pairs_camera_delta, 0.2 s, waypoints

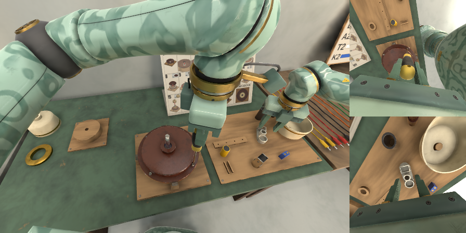R 351 36 532, 0 64 77, 92 30 -25, 39. L 58 35 306, 2 65 76, -26 74 -62, 31. Base. Head 6 50. Camera 495, 0 -64 -77

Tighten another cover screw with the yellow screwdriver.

R: position x=+0 y=+0 z=+0 | L: position x=+0 y=+0 z=+0 rotation rx=+0.0 ry=-17.7 rz=-21.1 grip=-9 | base forward=+0 left=+0 turn_left=+0.0 | head pan=+0.1 tilt=+0.0
